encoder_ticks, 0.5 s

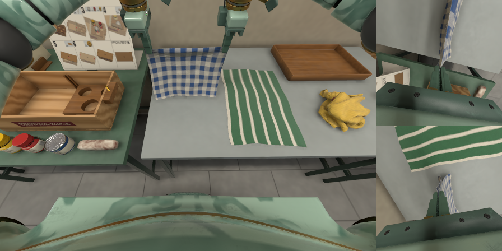R joints 114 20 -94 66 -120 110 -79, 633 -132 1020, 13 0 -99, -99 0 -13, 2. L joints 106 21 -79 69 126 -122 -1, 626 139 1019, 12 -1 -99, -99 0 -12, 2. Torso joints 254. Base. Head 0 60. Camera 169 0 1271, 50 0 -87, 0 -100 0
3342,2272,982,2801,677,3296,1150,2,3251,2292,1147,2832,3485,665,2034,2,254,0,0,2048,2048,2733

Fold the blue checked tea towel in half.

3366,2242,976,2731,684,3304,1105,3,3276,2262,1155,2764,3485,647,2006,3,254,0,0,2048,2047,2733
